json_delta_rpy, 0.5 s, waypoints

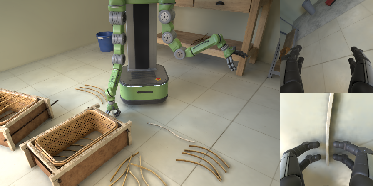R 332 -294 -4, 0 0 -100, -37 93 0, 30, tips 18 -22 130, 18 23 130, -18 23 129, -18 -22 130. L 381 720 478, 39 66 -64, 47 -74 -48, 126, tips 18 74 147, 18 -74 147, -18 -74 147, -18 74 147. Camera 1859 -122 1130, -86 4 -51, 6 100 -3

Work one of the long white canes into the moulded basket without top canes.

{"right": {"position": {"x": -0.3, "y": 1.6, "z": -0.4}, "rotation": {"roll": -0.1, "pitch": -0.6, "yaw": 0.0}, "grip": 0.16, "thumb": {"thumb_x": 0.0, "thumb_y": 4.3, "thumb_z": 1.1}, "index": {"index_x": 0.0, "index_y": -6.2, "index_z": 1.3}, "middle": {"middle_x": 0.0, "middle_y": -6.2, "middle_z": 1.3}, "ring": {"ring_x": 0.0, "ring_y": 4.0, "ring_z": 1.3}}, "left": {"position": {"x": 0.5, "y": -0.3, "z": 0.4}, "rotation": {"roll": -0.5, "pitch": 0.2, "yaw": 0.0}, "ring": {"ring_x": 0.0, "ring_y": 0.1, "ring_z": 0.0}}}
